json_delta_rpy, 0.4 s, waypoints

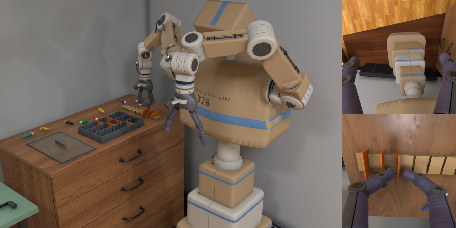R -141 -620 62, 0 0 -100, 1 -100 0, 12, tips 0 -15 146, 0 14 146. L 401 82 294, 0 0 -100, 0 -100 0, 126, tips 0 75 146, 0 -74 147. Base. Camera 1336 832 856, -70 -60 -38, -65 76 0

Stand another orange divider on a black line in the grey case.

{"right": {"position": {"x": -0.5, "y": 0.5, "z": -18.9}, "rotation": {"roll": 0.0, "pitch": 0.1, "yaw": 0.0}, "thumb": {"thumb_x": 0.0, "thumb_y": 0.6, "thumb_z": 0.0}, "index": {"index_x": 0.0, "index_y": 0.3, "index_z": 0.1}}, "left": {"position": {"x": -0.1, "y": -0.4, "z": 0.2}}}
